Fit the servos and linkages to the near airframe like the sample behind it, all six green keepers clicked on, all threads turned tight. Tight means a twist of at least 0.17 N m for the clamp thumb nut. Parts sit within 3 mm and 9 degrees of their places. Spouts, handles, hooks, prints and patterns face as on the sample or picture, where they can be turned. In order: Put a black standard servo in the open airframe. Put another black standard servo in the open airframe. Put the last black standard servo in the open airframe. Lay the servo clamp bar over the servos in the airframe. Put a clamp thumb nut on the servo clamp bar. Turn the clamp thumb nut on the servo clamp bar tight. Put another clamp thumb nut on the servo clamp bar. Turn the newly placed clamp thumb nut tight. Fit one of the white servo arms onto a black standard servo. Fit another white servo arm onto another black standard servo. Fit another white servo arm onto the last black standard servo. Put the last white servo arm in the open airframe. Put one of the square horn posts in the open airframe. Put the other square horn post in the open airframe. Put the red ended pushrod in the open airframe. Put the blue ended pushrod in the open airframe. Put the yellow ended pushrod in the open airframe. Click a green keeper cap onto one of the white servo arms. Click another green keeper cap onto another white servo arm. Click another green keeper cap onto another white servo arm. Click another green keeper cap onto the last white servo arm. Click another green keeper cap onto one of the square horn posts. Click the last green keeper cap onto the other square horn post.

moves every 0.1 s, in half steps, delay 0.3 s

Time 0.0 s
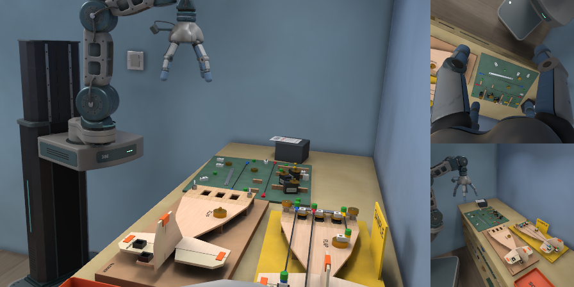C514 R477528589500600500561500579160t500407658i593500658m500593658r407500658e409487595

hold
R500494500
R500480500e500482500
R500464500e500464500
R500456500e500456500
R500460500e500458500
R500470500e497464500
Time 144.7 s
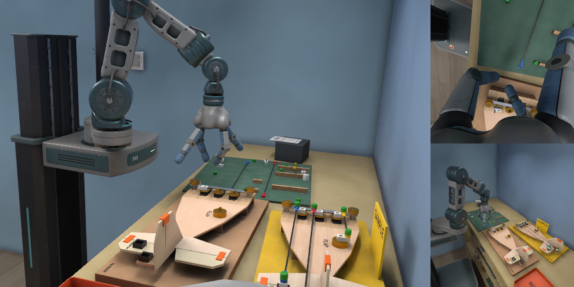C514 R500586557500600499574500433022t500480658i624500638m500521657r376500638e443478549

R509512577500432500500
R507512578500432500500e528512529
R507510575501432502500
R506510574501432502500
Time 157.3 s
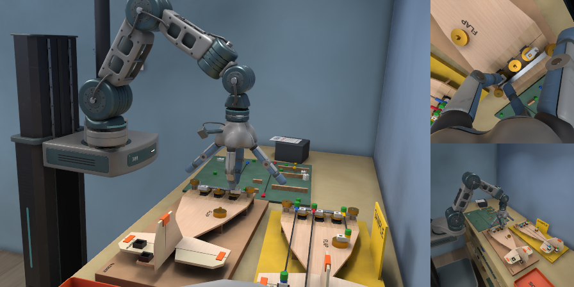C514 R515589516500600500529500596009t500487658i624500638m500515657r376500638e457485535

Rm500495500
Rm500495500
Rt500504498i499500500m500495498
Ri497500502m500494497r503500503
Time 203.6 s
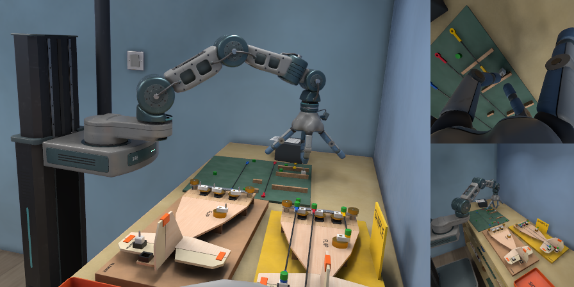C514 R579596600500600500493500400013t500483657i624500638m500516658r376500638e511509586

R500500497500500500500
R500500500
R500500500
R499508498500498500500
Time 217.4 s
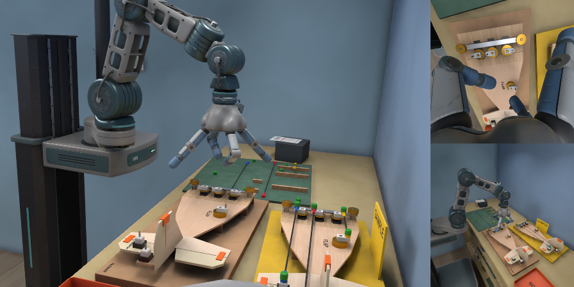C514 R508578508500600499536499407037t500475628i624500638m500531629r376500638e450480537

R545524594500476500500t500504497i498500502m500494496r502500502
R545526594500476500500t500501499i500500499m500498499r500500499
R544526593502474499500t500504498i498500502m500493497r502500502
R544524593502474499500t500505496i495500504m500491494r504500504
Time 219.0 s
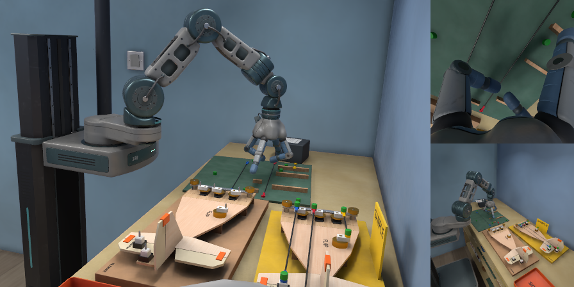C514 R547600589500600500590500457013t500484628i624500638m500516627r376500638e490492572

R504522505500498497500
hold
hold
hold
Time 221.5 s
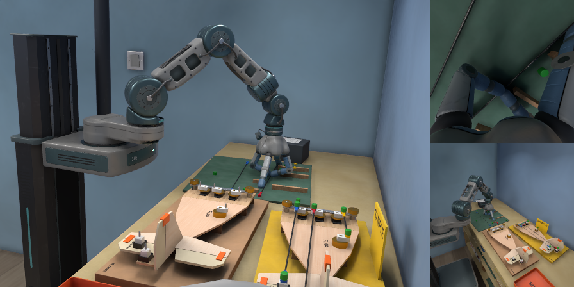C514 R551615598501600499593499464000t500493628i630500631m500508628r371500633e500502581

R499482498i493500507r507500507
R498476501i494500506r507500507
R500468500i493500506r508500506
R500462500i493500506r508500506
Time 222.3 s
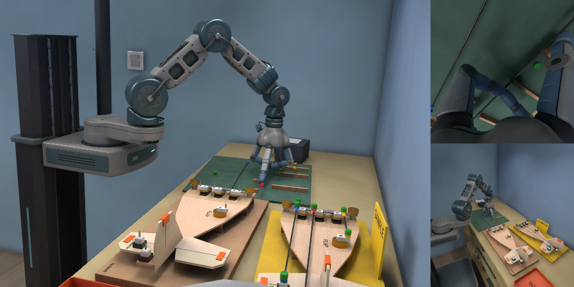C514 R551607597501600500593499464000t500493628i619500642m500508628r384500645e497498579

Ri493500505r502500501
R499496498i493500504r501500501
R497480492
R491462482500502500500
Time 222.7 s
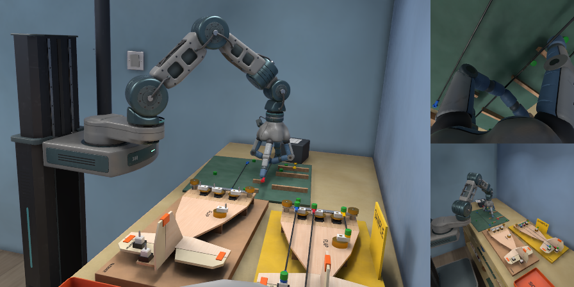C514 R551604597500600500593500464000t500493628i612500648m500508628r391500650e495496579

R478456459r498500498
R464460434r496500497
R455470416501502502500
R451478407r502500501
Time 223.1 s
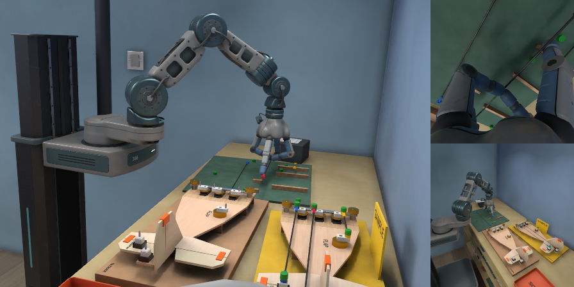C514 R550599596500600500593499464000t500493628i605500652m500508628r391500650e493494577

R451482404500502500500
R450484405498502501500
R450484405r504500502
R452484405498502501500e447488447
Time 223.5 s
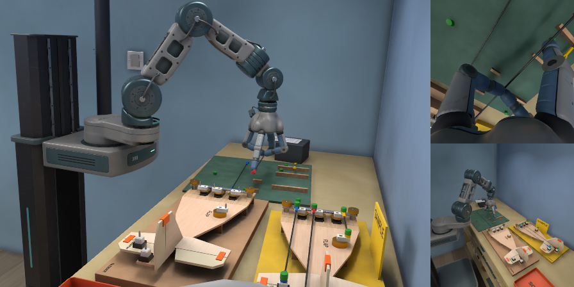C514 R541592579500600500593500463000t500493628i605500652m500508628r388500648e482487566

R451484404500504500500r503500502
R448484403
R451484407
R451484407500502503500
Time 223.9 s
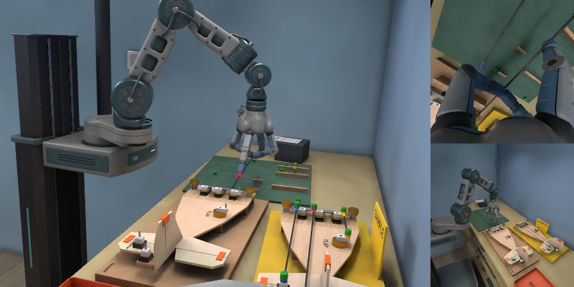C514 R530589558501600500592499462000t500493628i605500652m500508628r394500651e470483555

R450484405
R450484405498504501500
R450484405
R451484404500502500500
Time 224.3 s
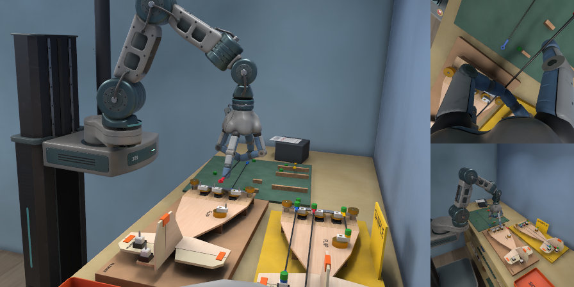C514 R519585538500600500592500460000t500493628i605500652m500508628r395500652e459481546

R451486404500502500500
R450488405
R450492405498502501500
R452498405498504501500
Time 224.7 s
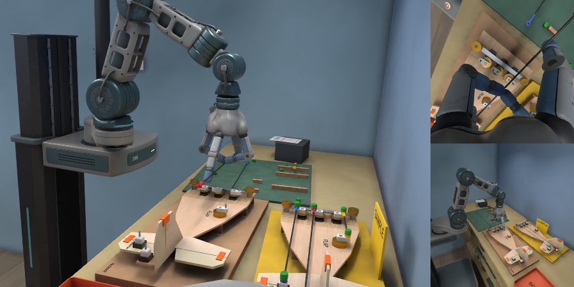C514 R508582517500600500591500459000t500493628i605500652m500508628r395500652e450480539

R455508409
R457520417500502500500
R464538434
R475552451e502522460
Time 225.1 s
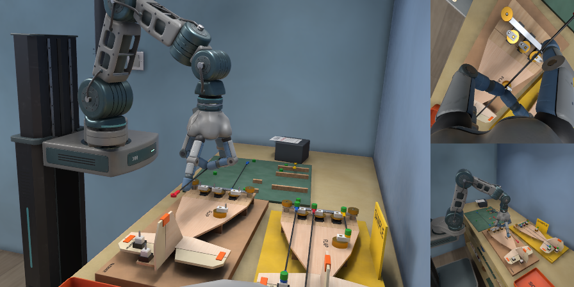C514 R497580496500600500590500457000t500493628i605500652m500508628r395500652e445480532

R486554473
R495548491
R500528500
hold
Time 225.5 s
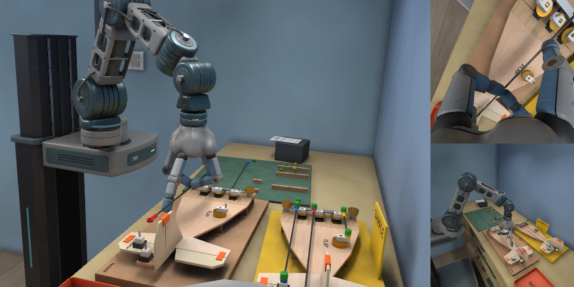C514 R489588482500600501590501457000t500493628i605500652m500508628r395500652e444484523

hold
hold
R500500503500502500500
R500498503500504500500
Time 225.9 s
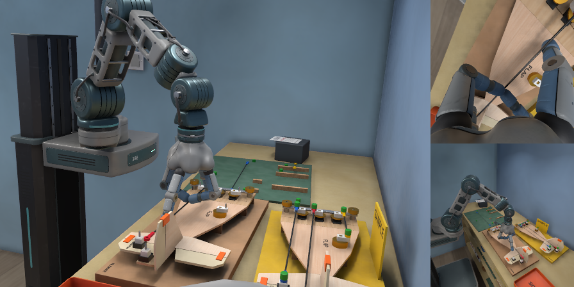C514 R488594480500600500590500457000t500493628i605500652m500508628r395500652e446487520

R500498503
hold
hold
hold
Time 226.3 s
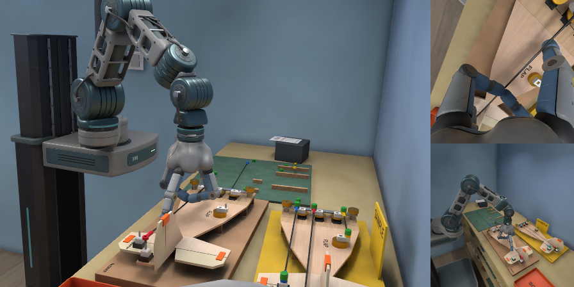C514 R488594480500600500589500455000t500493628i605500652m500508628r395500652e446486520

R500504500
R500510500
R500514500
R500516500
R501518502
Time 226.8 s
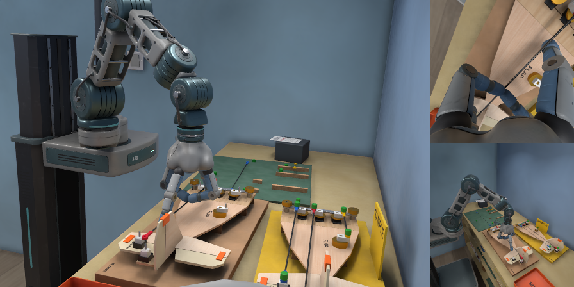C514 R488595481500600500589500455000t500493628i605500652m500508628r395500652e446486520

R501518502
R500510500
hold
hold
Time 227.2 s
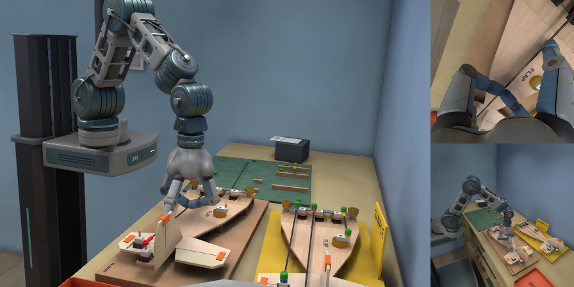C514 R488599481500600500589500455000t500493628i605500652m500508628r395500652e447487519

hold
Rt500501499m500498499
Rt500500501m500500499
Rt500498500m500502500
Rt500495500m500505500
Rt500491500i505500497m500508500r495500497
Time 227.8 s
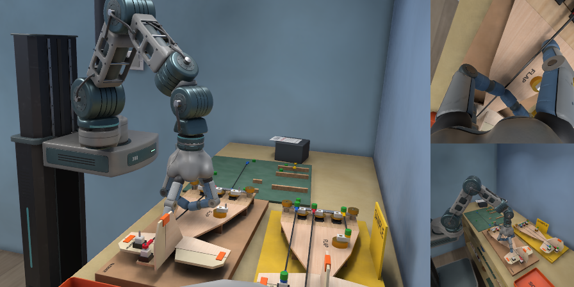C514 R488599481500600500589500455000t500493628i605500652m500508628r395500652e448488519

Rt500493500i511500493m500506500r492500495
Ri512500492r485500489
Ri511500492
R501488502i509500493m500501500r490500492
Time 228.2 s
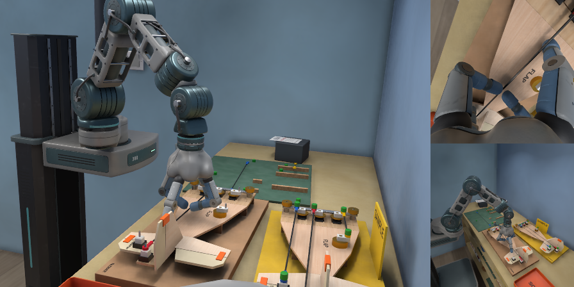C514 R488599481500600500589500455008t500486628i607500651m500514628r393500651e448488519

R501464504i507500494r494500495
R505446519i505500496
R513442543500496500500r498500498
R524452570500492500500
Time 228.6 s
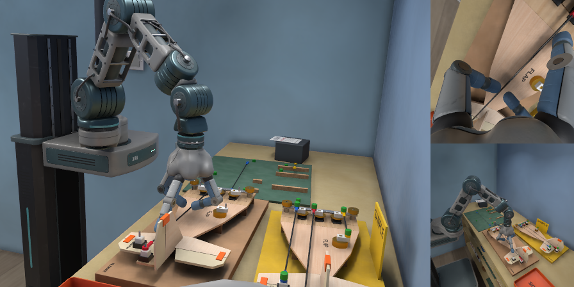C514 R488597481500600500589500455013t500484628i620500642m500516628r379500641e447488519

R528468589500492500500
R531484600500490500500
R532496604501490502500
R532504604501490502500
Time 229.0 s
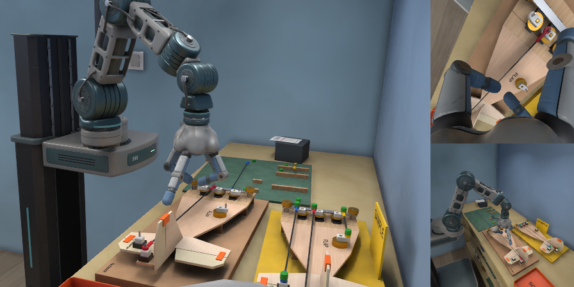C514 R492586492501600500591499458013t500484628i624500638m500516628r376500639e444482527

R532508604501490502500
R532512604500490500500
R533512606502492499500
R532512604503490500500
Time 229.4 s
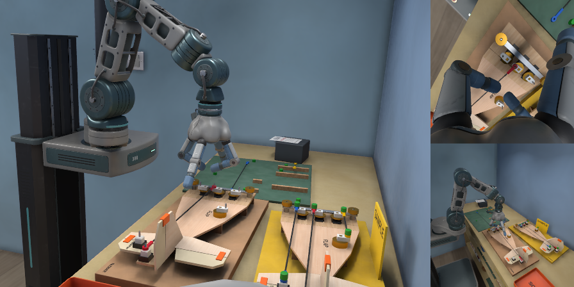C514 R499586514500600499594500465013t500484628i624500638m500516628r376500638e444479537

R532510604502490499500e526502528
R532512604500490500500e530504530
R532510604500490500500
R533512606502490499500
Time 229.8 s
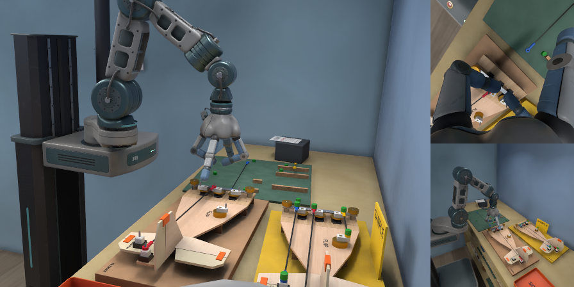C514 R506588537500600500596500471013t500484628i624500638m500516628r376500638e449478545

R533512606502490499500
R531512602501490502500
R532516604501490502500
R532522601502490499500
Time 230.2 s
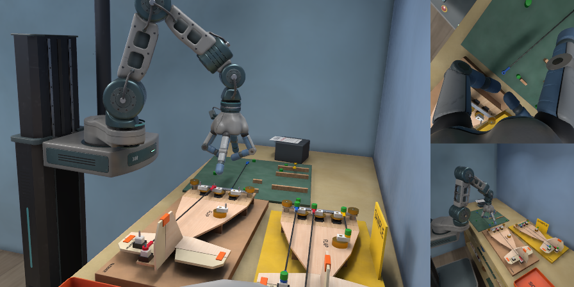C514 R514591560500600499598500478013t500484628i624500638m500516628r376500638e457479552

R530526595502492499500
R526536583502492499500
R521546567502492499500
R514550545502494499500
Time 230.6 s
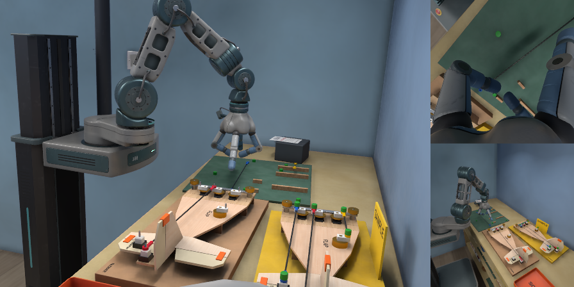C514 R521595582500600500599500485013t500484628i624500638m500516628r376500638e468481563

R507548522
R502536509
R500516503
hold
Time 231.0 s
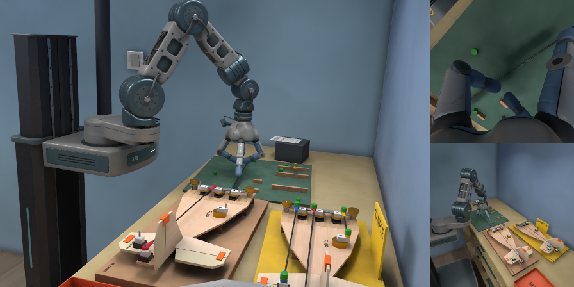C514 R525605595500600500600500490013t500484628i624500638m500516628r376500638e479486574

R499500498
hold
R502508499
R502520499
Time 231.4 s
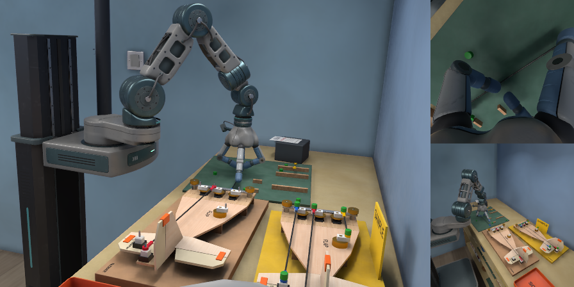C514 R525608596500600500600500490013t500484628i624500638m500516628r376500638e482488576

R502530499
R500530500
R500526500
R499526498r499500499
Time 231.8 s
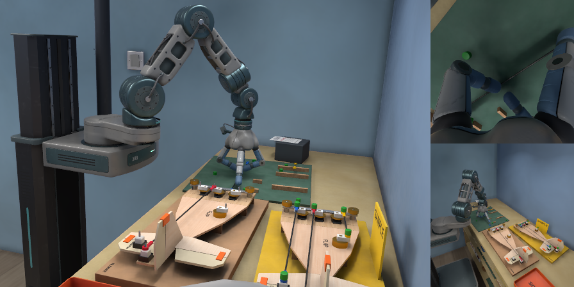C514 R525611595500600500600500490013t500484628i624500638m500516628r376500638e484489576

R499528498t500505500m500495500r502500502
Ri497500503e506514498
R498522497t500505500m500495500
Rt500506499m500495499
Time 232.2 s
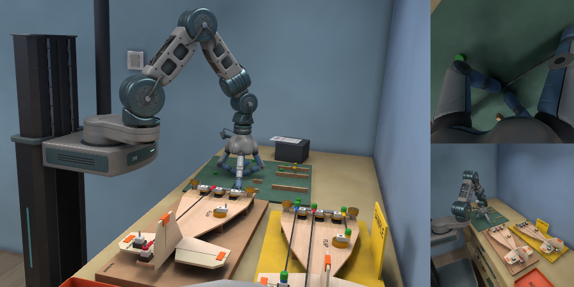C514 R525615596501600500599499490013t500484628i628500634m500516628r371500633e487491578

Rm500495500
Rt500504500m500495500
Rt500501499i493500507m500498499r506500506
Rt500502498m500497497r507500507
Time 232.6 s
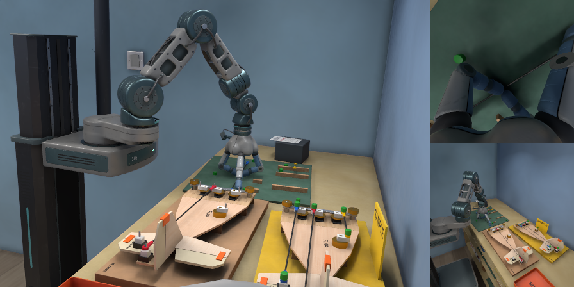C514 R525615596501600500599499490000t500491628i630500632m500510628r370500632e486492578

hold
Ri494500506m500497497r507500507
R498512497t500502498
R498500497i493500507r506500507
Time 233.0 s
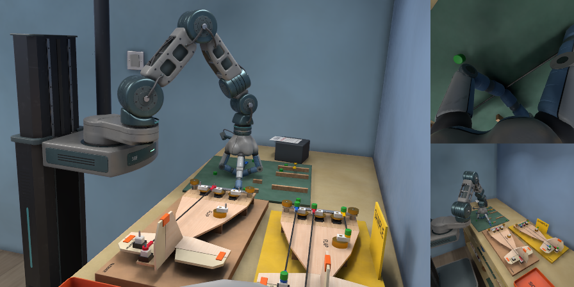C514 R525615596501600500599499490000t500493628i630500632m500508628r370500632e486492577

R498490497
R499484498
R499478498500500500500i494500506r507500507
R500472500i494500506r507500507
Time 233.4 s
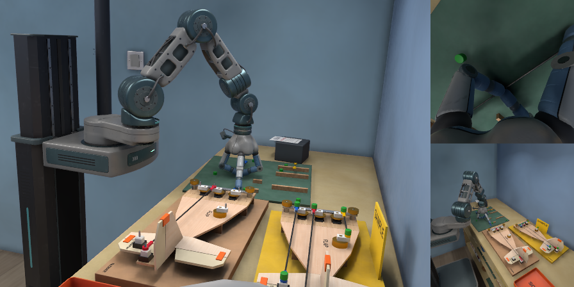C514 R525615596500600500600500490000t500493628i629500633m500508628r371500634e486492577

R500464500i493500506r507500506
R500458500i493500506r508500506
R500466500i493500505r507500505
R500484500i493500505r507500505
